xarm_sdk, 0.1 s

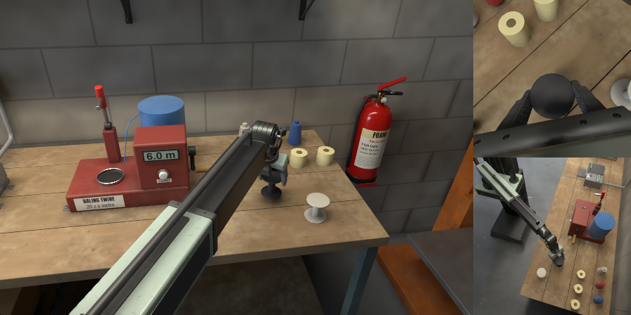R 534 762 12, 25 38 -89, 85 -53 1, 70. Camera 261 -150 707, 14 83 -55, 99 -15 1
arm.set_servo_cartesian([533.6, 761.9, 12.2, 179.7, -27.1, 58.0])
arm.set_gripper_position(537)

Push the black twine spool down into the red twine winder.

arm.set_servo_cartesian([533.3, 761.5, 42.7, 179.7, -28.0, 58.0])
arm.set_gripper_position(460)
